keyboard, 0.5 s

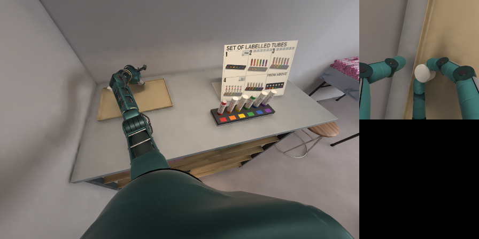R -266 483 678, 8 77 64, -8 64 -76, 34, tips 0 -31 152, 19 11 155, -20 11 155. Base. Head -18 53. Camera 533, 0 80 59, 100 0 0

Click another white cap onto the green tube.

> d101 r22 s35 e17 x15
